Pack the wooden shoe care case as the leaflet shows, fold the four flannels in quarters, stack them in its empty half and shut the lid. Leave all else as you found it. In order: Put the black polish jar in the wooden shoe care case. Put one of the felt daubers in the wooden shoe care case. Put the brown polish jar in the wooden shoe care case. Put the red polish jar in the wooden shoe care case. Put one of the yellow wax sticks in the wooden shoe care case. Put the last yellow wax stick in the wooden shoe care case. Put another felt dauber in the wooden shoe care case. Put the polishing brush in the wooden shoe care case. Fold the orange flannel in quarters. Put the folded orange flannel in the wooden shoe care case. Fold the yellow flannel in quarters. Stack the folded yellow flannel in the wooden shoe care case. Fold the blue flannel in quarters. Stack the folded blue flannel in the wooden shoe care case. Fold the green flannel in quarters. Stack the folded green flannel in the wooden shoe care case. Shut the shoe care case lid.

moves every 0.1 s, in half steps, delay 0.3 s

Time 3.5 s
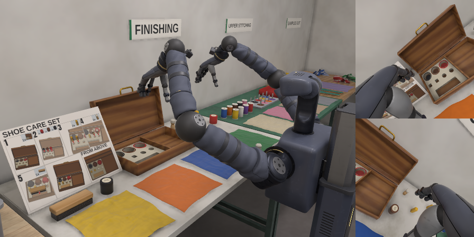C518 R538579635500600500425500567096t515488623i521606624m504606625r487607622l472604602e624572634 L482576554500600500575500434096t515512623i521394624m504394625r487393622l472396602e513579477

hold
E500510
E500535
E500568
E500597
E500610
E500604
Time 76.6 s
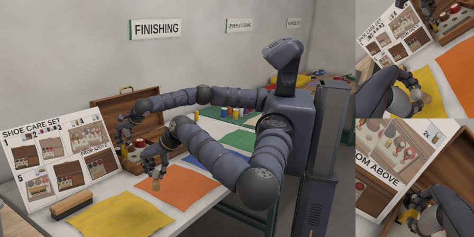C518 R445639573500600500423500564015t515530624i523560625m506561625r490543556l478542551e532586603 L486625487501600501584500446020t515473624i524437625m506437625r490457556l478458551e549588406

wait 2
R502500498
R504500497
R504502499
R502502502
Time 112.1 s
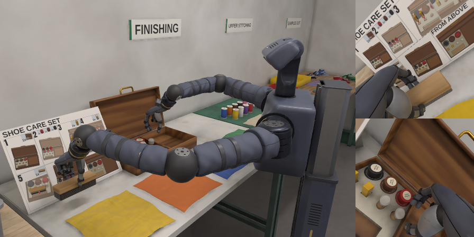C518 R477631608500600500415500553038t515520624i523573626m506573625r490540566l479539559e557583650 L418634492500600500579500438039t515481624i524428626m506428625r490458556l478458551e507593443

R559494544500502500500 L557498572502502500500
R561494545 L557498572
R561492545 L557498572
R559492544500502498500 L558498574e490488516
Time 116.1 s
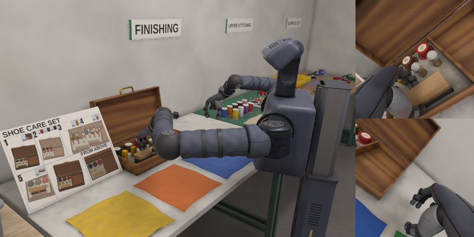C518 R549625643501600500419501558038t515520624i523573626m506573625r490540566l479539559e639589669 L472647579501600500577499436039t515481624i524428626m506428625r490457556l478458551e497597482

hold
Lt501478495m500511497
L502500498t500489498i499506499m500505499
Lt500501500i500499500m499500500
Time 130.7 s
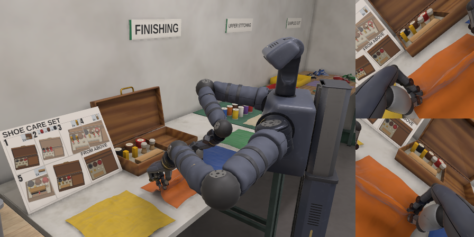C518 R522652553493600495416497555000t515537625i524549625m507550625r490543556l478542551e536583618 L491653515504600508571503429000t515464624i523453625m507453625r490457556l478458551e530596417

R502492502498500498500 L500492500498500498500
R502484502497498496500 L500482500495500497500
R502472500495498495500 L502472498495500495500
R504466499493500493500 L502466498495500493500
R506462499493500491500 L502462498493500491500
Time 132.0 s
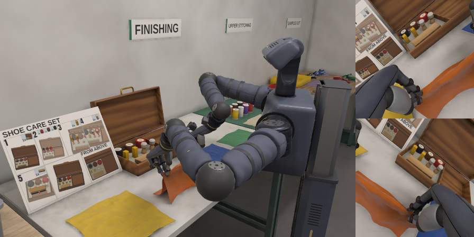C518 R524637552504599485417512554000t515537625i524549625m507550625r490543556l478542551e539576625 L493637513515599498570488430000t515464624i523453625m507453625r490457556l478458551e527591419

R509472495495500495500e510468502 L507472493495500495500
R507478495 L505478495
R504486497497500496500 L504486497497500496500
R502494500 L502494498
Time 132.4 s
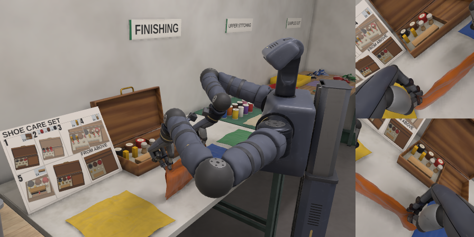C518 R527630550509598482417517553000t515537625i525549625m507550625r490543556l478542551e541571625 L495629511520598495570482431000t515464624i523453625m507453625r490457556l478458551e526589420

hold
L500500500
R502500500
hold
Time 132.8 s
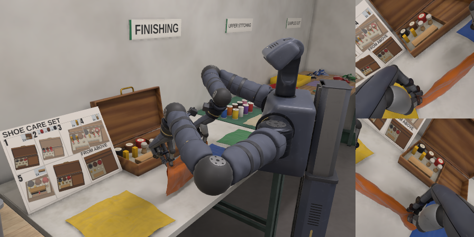C518 R528626549511597480418521553000t515537625i525549625m507550625r490543556l478542551e542568626 L496626510522597493569479431000t516464624i523453625m507453625r490457556l478458551e525588420

hold
hold
hold
hold
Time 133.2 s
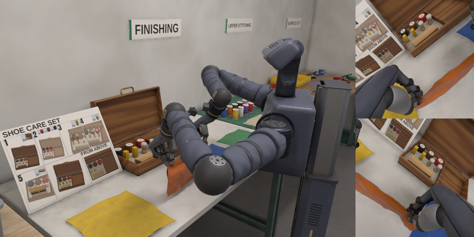C518 R528626549511597480418521553000t515537625i525549625m507550625r490543556l478542551e542568626 L496626510522597493569479431000t516464624i523453625m507453625r490457556l478458551e525588420

hold
hold
hold
hold
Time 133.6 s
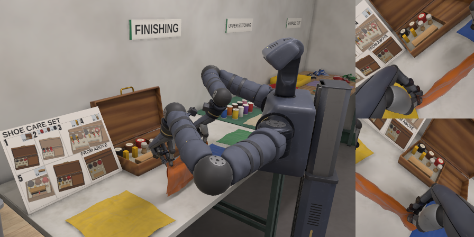C518 R528626549511597480418521553000t515537625i525549625m507550625r490543556l478542551e542568626 L496626510522597493569479431000t516464624i523453625m507453625r490457556l478458551e525588420

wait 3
R500506502 L500506500
R498516502 L498516500
R496526503 L496526503e500500502
R495532505498502498500 L494532503498502498500
R491532509 L489532508
R486530512498500498500 L484532513498500498500
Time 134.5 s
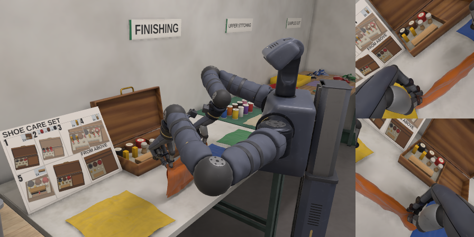C518 R527628549511597480418521553000t515537625i525549625m507550625r490543556l478542551e542569626 L496628510522597493569479431000t516464624i523453625m507453625r490457556l478458551e525589420

R480528517497500496500 L482528515497500496500
R479524519497500496500 L478524517
R479522519 L476522518498500498500
R477522520498500498500 L478522517498500498500
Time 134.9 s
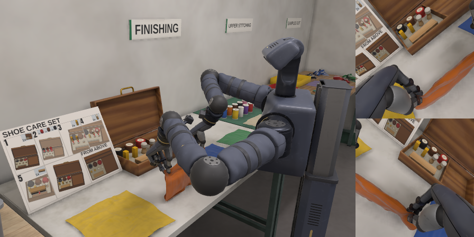C518 R525635551513597478418523553000t515537625i525549625m507550625r490543556l478542551e541573627 L494635512524597491569477431000t516464624i523453625m507453625r490457556l478458551e523590422

R477522520498500498500 L478522517498500498500
R479524519497500496500 L476522518498500498500
R479524519497500496500 L478524517497500496500
R478524517 L478524517497500496500
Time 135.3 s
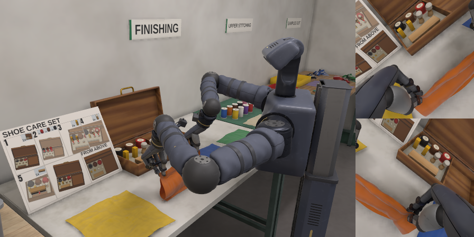C518 R520640555515596477419525553000t515537625i525549625m507550625r490543556l478542551e543577632 L489640516526596490568474431000t516464624i523453625m507453625r490457556l478458551e519592427

R478524517498500498500 L478524517
R479524519495500497500 L478524515498500498500
R479526519 L480526515497500496500
R479526519498500498500 L480526517497500496500
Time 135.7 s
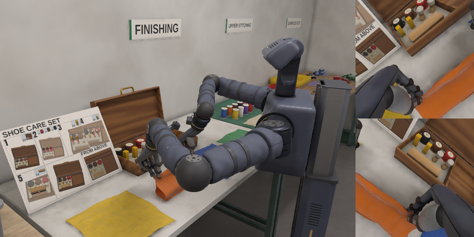C518 R516645558517595476419528552000t515537625i525549625m507550625r490543556l478542551e545581635 L484645520528595488567471432000t516464624i523453625m507453625r490457556l478458551e514594432

R480526517498500498500 L480526517498500498500
R480526517497500496500 L480526515498500498500e487504520
R480526517497500496500 L480528515498500498500
R480526517 L480526515498500498500
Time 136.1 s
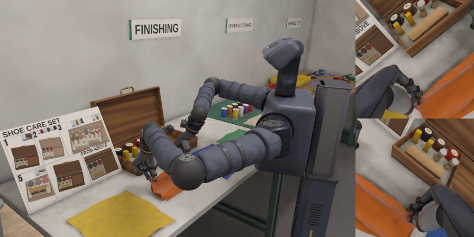C518 R511651562519594473420531551000t515537625i525549625m507550625r490543556l478542551e546585638 L480651523531594486567469432000t516464624i523453625m507453625r490457556l478458551e511596437

R482524515498502498500 L482524513
R486520512 L485520510
R489516510500500500500 L489516508500500500500
R493510507 L493510507
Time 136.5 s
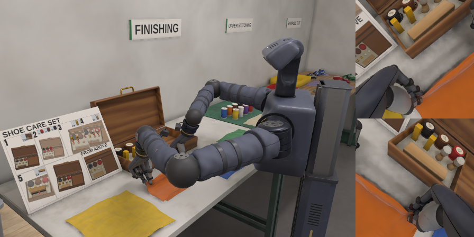C518 R507656565521594472420533551000t515537625i525549625m507550625r490543556l478542551e548588640 L476656527532593485566466433000t516464624i523453625m507453625r490457556l478458551e508598443

R495506505
R498502502 L498502500
hold
hold
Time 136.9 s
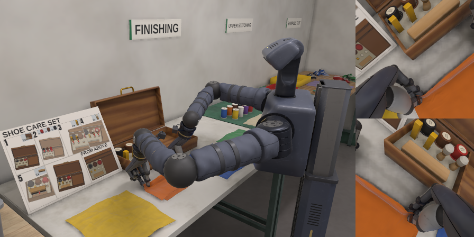C518 R505659567521593471421534551000t515537625i525549625m507550625r490543556l478542551e548590641 L474659528532593485566466433000t516464624i523453625m507453625r490457556l478458551e506599446

Rt505539480 Lt504464482
Rt503528487i496490495m498491494r500499502l500499501 Lt503474489i497509496m499508494r500501502l500501501
Rt501506497i500508501m499507499r500499504l500499503 Lt500494497i500492500m500492499r500501504l501501503
Rt500490500i500518501m500517501r500497507l501497506 Lt499509500i500485501m500482501r500501506l501502507
Rt500486500i500518500m502518501r500498507l501498507 Lt498513501i500481501m499481501r500501505l500501505
Rt500485501i499515499m501514501r500499505 Lt499514502i499483500m498484501r500500502
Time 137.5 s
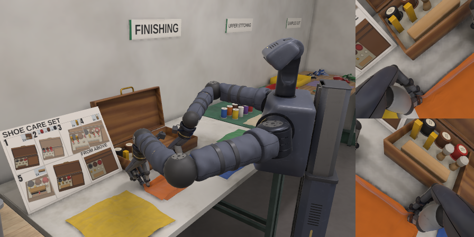C518 R505659567521593471421534551000t515537625i525549625m506550625r490543556l478541551e548590641 L473659528532593485566466433000t516464624i524453625m507452625r490458556l478459551e506599446

Rt500493500i499506499m500506500 Lt500506501i500490500m499490501r500500502l500500502
Rt500499500i499503499r500500502 Li500493500m499493501r500500502
Rm500502501 Li500495500
Ri500499500 Lm500495502r500500502l501500501
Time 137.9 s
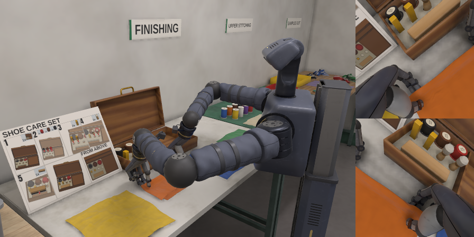C518 R505659567521593471421534551025t515526624i524567625m506567625r490540564l479539558e548590641 L473659528532594485566466433023t515474625i524436625m507435624r490459562l478461557e506599446

Ri500499501m500503501 Lm500495502
Li501497501r500501501
Rm500503501 Lm500495502r500501501
hold
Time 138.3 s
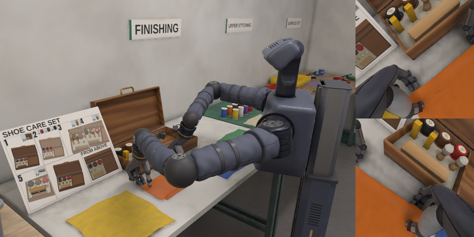C518 R505659567521593471421533551028t515525624i523570625m506568625r490540566l479539559e548590641 L473659528532594485566467433029t515475625i523431624m506432624r490459565l479461559e506599446

Rm500503502 Li501498501m500495502
L500504500
R498500500 L500502500
R498500502 L500502502m501495503
R498498502m501503501 L498500502i500499501
R498496502 L498498502
hold
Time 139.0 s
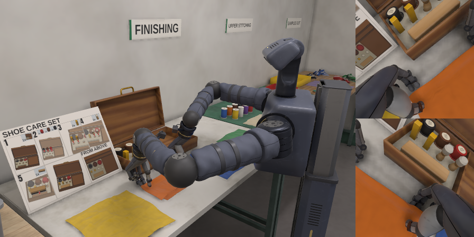C518 R505659567521593472421533551028t515525624i523569626m506568625r490540566l479539559e548590641 L473659528532594485566467433030t515475625i524430625m506431625r490460566l479461559e506599446

R498498500m500500499 L500500502i500502499
Rm499498499 Lm500496501
L500500502
hold
R500498500 L500498502m500497500
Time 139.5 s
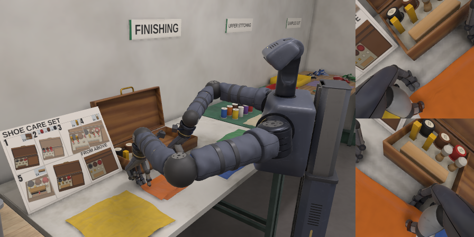C518 R505658568521593471421534551029t515525624i523569626m507570626r490540566l479539559e548590641 L473658528532594485566466433030t515475625i524431626m507431626r490460566l479461559e506599446

R498486502503500504500 L498486502505500503500m500498500
R498472502505500507500 L496472503507500507500
R498464502507500509500 L496464501507500509500m500503499
R498462502509500509500 L498464500507500509500
R496464503507500509500 L498464502507500509500m500503499
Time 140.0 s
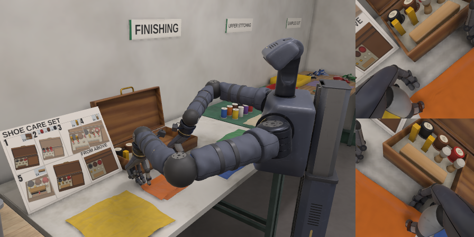C518 R504656568520594472420532551028t515525624i523569626m506569625r490540566l479539559e548589641 L473656529530594486567469432031t515475625i524431625m506428626r490460566l479461559e506599446

R496468503507500509500 L496466503507498509500
R498480502 L498478502505500505500
R500492500
hold
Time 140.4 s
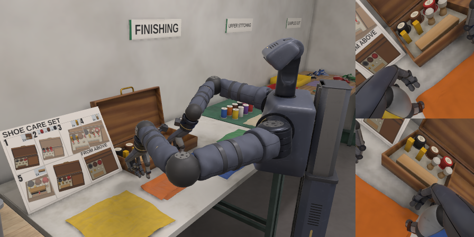C518 R504649569513597478418523553028t515525624i523569626m506569625r490540566l479539559e548584640 L472649529524597492569477431029t515475625i524431625m506431625r490460566l479461559e508597442

hold
R499500496500492502500t500491500i500509500m500508500 L497496492500496502500t500508499i500492500m500492500
R499498490503484504500t500486500i500514500m500514500 L493490483501492506500t500511499i500489500m500489500
R498498486503478506500 L490484471501490508500t500509500e515488476
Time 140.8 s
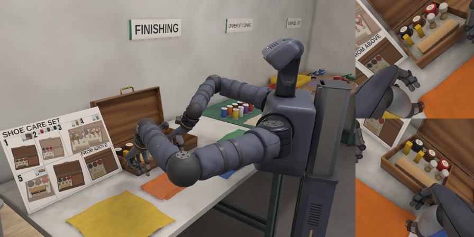C518 R503647569512597479418521553028t515525624i523569626m506569625r490540566l479539559e548582640 L472647529523597493569479431029t515475625i524431625m506431625r490460566l479461559e508596441

R495498481503472508500 L486480464501488510500e518484471
R495498481503468508500 L484478460500486512500
R497498480503468506500 L486480460500486512500
R497496480503468506500 L486480460500486512500
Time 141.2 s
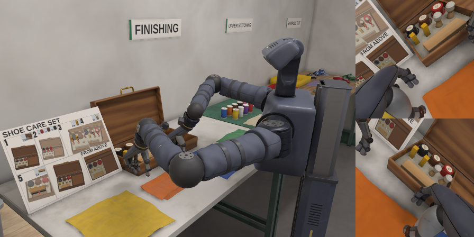C518 R503647567511598482411518543054t515513624i524582626m506582625r490540566l479539559e548582640 L470644525519598495574483435049t515485624i524421625m506421625r490460566l479461559e510595438

R495496481505468507500 L486482458500486512500
R495496481503468508500 L485484456502486512500
R497498480503468508500 L487486453501484510500
R497498480503468508500 L489490453501484506500
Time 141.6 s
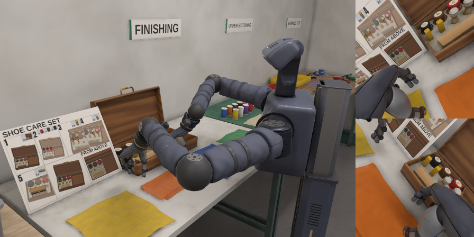C518 R502646563510599488403513521056t515511624i524583626m506583625r490540566l479539559e547581639 L466640517510599496581490443050t515486625i524420625m506420625r490460566l479461559e515593432

R497498480503468506500 L487492453500486502500
R495500482503468506500 L489494453500486500500
R495500482503468508500 L489496451500486502500
R497500482503468508500 L491496451500486502500
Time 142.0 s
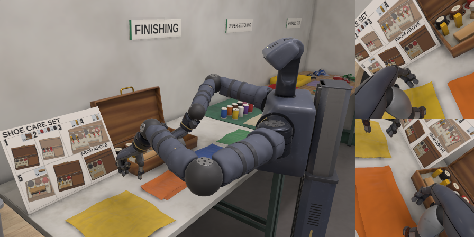C518 R501646558507599493400507497056t515511624i524583626m506583625r490540566l479539559e547581639 L463638507504600498588496452050t515486625i524420625m506420625r490460566l479461559e520592425

R499502482503468508500 L491496451500486502500
R500504484503468506500e500494498 L489496451500486502500
R498504484503468506500 L489498451498486502500
R497506482503468506500 L491498451500488500500
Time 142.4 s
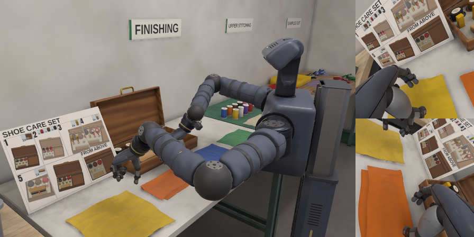C518 R500646555504600497404503474056t515511624i524583626m506583625r490540566l479539559e547581639 L461637496503600499592497462050t515486625i524420625m506420625r490460566l479461559e525592420

R499510478501468506500 L491498451500488500500
R498518474501468504500 L491496451500486502500
R498524474498468502500 L489496451500486502500
R500530474498466502500 L489498451500486502500
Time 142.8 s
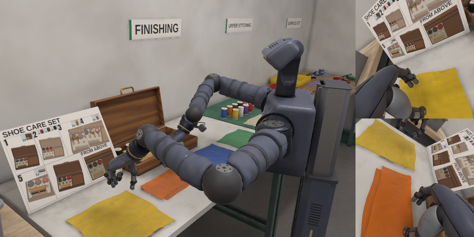C518 R499647551500600500413500452056t515511624i524583626m506583625r490540566l479539559e547580638 L458636486503600500596497471050t515486625i524420625m506420625r490460566l479461559e531591416

R500534476498468502500 L491498453500486502500
R501534480498470500500 L491498457500488502500
R502528484498474500500 L492498463500490500500
R502520488498482502500 L494498471500492500500
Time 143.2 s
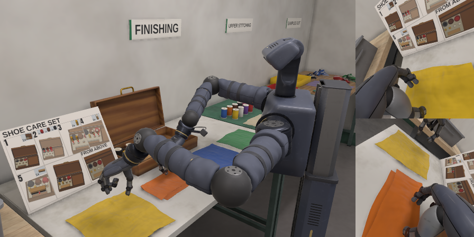C518 R499652545498600499427498432056t515511624i524583626m506583625r490540566l479539559e545583636 L456636475501600500598499481050t515486625i524420625m506420625r490460566l479461559e535591413

R503516491500488502500 L497498480500494500500
R499508496500492500500 L499498490
hold
hold
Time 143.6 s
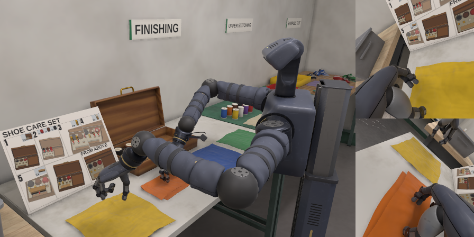C518 R499658542498600498439497421056t515511624i524583626m506583625r490540566l479539559e543586634 L454635468501600501599499488050t515486625i524420625m506420625r490460566l479461559e539591411

hold
R500502500
R500506500
R500508500
R500506500
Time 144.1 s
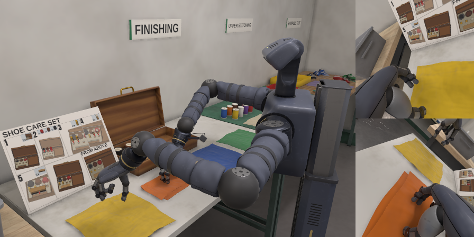C518 R499659542498600498442497419056t515511624i524583626m506583625r490540566l479539559e543586633 L454635467501600500599499489050t515486625i524420625m506420625r490460566l479461559e539591411

R500504500
R500504500
hold
R500506500
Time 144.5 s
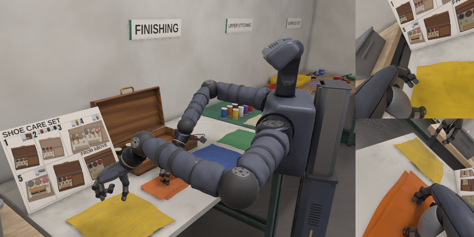C518 R499660541498600498441497419057t515511624i524583626m506583625r490540566l479539559e543587633 L454635467501600500599499488050t515486625i524420625m506420625r490460566l479461559e539591411

hold
hold
R500508502t501500501
hold
hold
R500508502t501500500
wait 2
Rt501505500i500495500m500495500
hold
Ri500495500m500495500
Ri500495500m500495500
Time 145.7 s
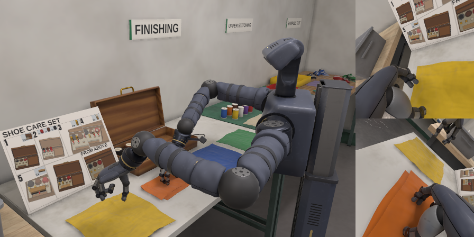C518 R499660541498600498441498419057t515511624i524583626m506583625r490540566l479539559e543587633 L454635467501600500599499488050t515486625i524420625m506420625r490460566l479461559e539591411

R500506500t500505500i500495500m500495500
Rt501500500i500495500m500495500
Ri500494500m500495500
Rt501500500i500495500m500495500
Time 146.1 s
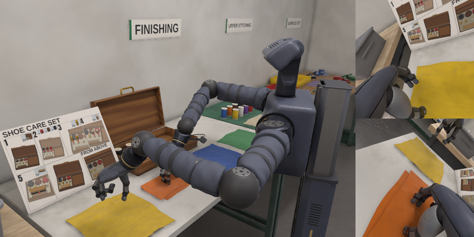C518 R499660542498600498441498419050t515512624i523577626m506577625r490540566l479539559e543587633 L455635467501600500599499488050t515486625i524420625m506420625r490460566l479461559e539591411

Ri500494500m500495500
Ri500494500m500495500
R500508502i500494500m500495500
Ri500494500m500495500
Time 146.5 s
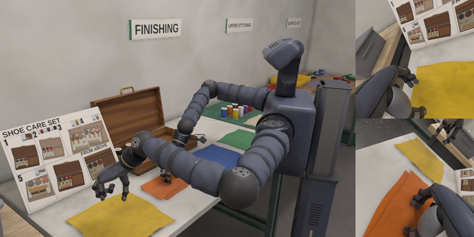C518 R499660541498600498441498419043t514512624i523569626m506570625r490540566l479539559e543587633 L454635467501600500599499488050t515486625i524420625m506420625r490460566l479461559e539591411

Ri500494500m500495500
Ri500494500m500495500
Ri500494500m500495500
Ri500493500m500495500
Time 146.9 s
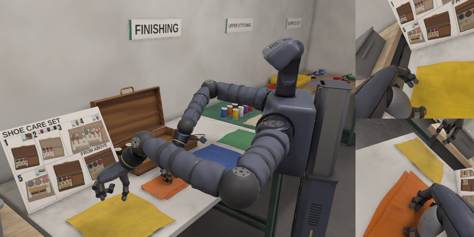C518 R499660541498600498442497419036t514512624i524563626m506564625r490540566l479539559e543587633 L455635467501600500599499488050t515486625i524420625m506420625r490460566l479461559e539591411

Ri500493499m500495499
Ri500493499m500495500
Ri500493498m500495500
Ri500495499m500496500
